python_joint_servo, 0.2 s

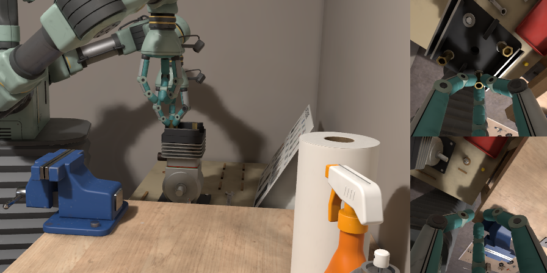R joints 130 45 -100 111 -98 120 -51, 400 -216 349, 0 0 -100, -25 -97 0, 16, tips 0 -16 147, 14 9 147, -14 8 146. L joints 110 14 -93 98 -106 109 10, 444 2 254, 0 0 -100, 78 -62 0, 7, tips 0 12 145, 9 -6 145, -10 -5 145. Torso joints 295. Base. Camera 314 -1334 494, 16 97 -21, 99 -16 3
right.servo_j([2.267, 0.784, -1.746, 1.933, -1.718, 2.101, -0.888])
right.gripper.move(0.016)
right.move_thumb(0.000, -0.016, 0.147)
right.move_index(0.014, 0.009, 0.147)
right.move_middle(-0.014, 0.008, 0.146)
left.servo_j([1.928, 0.242, -1.616, 1.714, -1.842, 1.905, 0.176])
left.gripper.move(0.007)
left.move_thumb(0.000, 0.012, 0.145)
left.move_index(0.009, -0.006, 0.145)
left.move_middle(-0.010, -0.005, 0.145)
torso.move(0.295)
base.move(0.000, 0.000, 0.000)

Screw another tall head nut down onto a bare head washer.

right.servo_j([2.267, 0.785, -1.745, 1.934, -1.717, 2.101, -0.887])
left.servo_j([1.955, 0.244, -1.646, 1.715, -1.802, 1.867, -0.454])
left.gripper.move(0.008)
left.move_thumb(0.000, -0.006, 0.134)
left.move_index(-0.013, 0.008, 0.129)
left.move_middle(0.013, 0.008, 0.128)
